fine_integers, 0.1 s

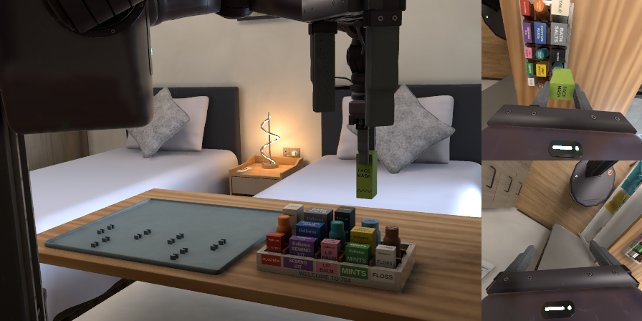R 290 -385 404, 0 0 -100, 0 100 0, 110. L 586 226 230, 0 0 -100, 63 78 0, 43. Base. Camera 105 -828 448, 19 96 -19, 98 -20 -4
29004,-38514,40360,-7,-31388,-14,11000,58630,22561,22996,10457,29590,-49,4291,0,0,0

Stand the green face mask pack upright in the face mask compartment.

29021,-38564,40355,-6,-31396,-21,11000,61448,18856,22597,10448,29550,9,4013,-10,9,0
